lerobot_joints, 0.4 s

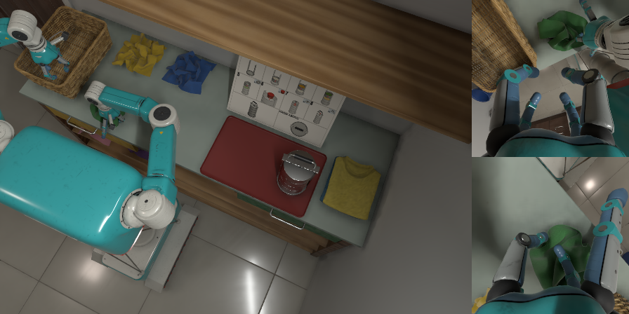R joints 88 -3 -78 74 80 -85 7, 349 136 13, 1 0 -100, 6 100 0, 18, tips 0 -14 124, 93 0 111, 0 17 123, -96 0 108. L joints 82 77 -43 119 -66 110 -6, 360 290 272, -1 0 -100, 28 -96 0, 50, tips 0 32 123, 32 0 123, 0 -32 123, -32 0 123. Torso joints 382. Base. Camera -44 -583 1330, 31 14 -94, 40 -92 0
{"right_j1.pos": 87.9, "right_j2.pos": -2.8, "right_j3.pos": -78.2, "right_j4.pos": 73.5, "right_j5.pos": 80.0, "right_j6.pos": -84.5, "right_j7.pos": 6.5, "right_grip.pos": 14, "right_thumb_x.pos": 0.0, "right_thumb_y.pos": -13.6, "right_thumb_z.pos": 123.6, "right_index_x.pos": 93.2, "right_index_y.pos": 0.0, "right_index_z.pos": 111.3, "right_middle_x.pos": 0.0, "right_middle_y.pos": 17.5, "right_middle_z.pos": 123.1, "right_ring_x.pos": -96.5, "right_ring_y.pos": 0.0, "right_ring_z.pos": 108.3, "left_j1.pos": 81.8, "left_j2.pos": 76.7, "left_j3.pos": -43.0, "left_j4.pos": 119.3, "left_j5.pos": -66.3, "left_j6.pos": 109.7, "left_j7.pos": -6.5, "left_grip.pos": 40, "left_thumb_x.pos": 0.0, "left_thumb_y.pos": 31.6, "left_thumb_z.pos": 123.2, "left_index_x.pos": 31.7, "left_index_y.pos": 0.0, "left_index_z.pos": 123.3, "left_middle_x.pos": 0.0, "left_middle_y.pos": -31.7, "left_middle_z.pos": 123.3, "left_ring_x.pos": -31.7, "left_ring_y.pos": 0.0, "left_ring_z.pos": 123.3, "t1.pos": 381.8, "forward.pos": 0.0, "left.pos": 0.0, "turn_left.pos": 0.0}

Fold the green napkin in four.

{"right_j1.pos": 87.7, "right_j2.pos": -2.9, "right_j3.pos": -78.4, "right_j4.pos": 73.4, "right_j5.pos": 79.9, "right_j6.pos": -84.3, "right_j7.pos": 6.5, "right_grip.pos": 2, "right_thumb_x.pos": 0.0, "right_thumb_y.pos": -4.7, "right_thumb_z.pos": 122.9, "right_index_x.pos": 95.6, "right_index_y.pos": 0.0, "right_index_z.pos": 108.7, "right_middle_x.pos": 0.0, "right_middle_y.pos": 10.1, "right_middle_z.pos": 123.3, "right_ring_x.pos": -95.9, "right_ring_y.pos": 0.0, "right_ring_z.pos": 108.3, "left_j1.pos": 81.9, "left_j2.pos": 76.7, "left_j3.pos": -43.1, "left_j4.pos": 119.3, "left_j5.pos": -66.3, "left_j6.pos": 109.8, "left_j7.pos": -6.4, "left_grip.pos": 40, "left_thumb_x.pos": 0.0, "left_thumb_y.pos": 31.5, "left_thumb_z.pos": 123.8, "left_index_x.pos": 32.3, "left_index_y.pos": 0.0, "left_index_z.pos": 123.5, "left_middle_x.pos": 0.0, "left_middle_y.pos": -32.3, "left_middle_z.pos": 123.5, "left_ring_x.pos": -32.3, "left_ring_y.pos": 0.0, "left_ring_z.pos": 123.5, "t1.pos": 381.6, "forward.pos": 0.0, "left.pos": 0.0, "turn_left.pos": 0.0}
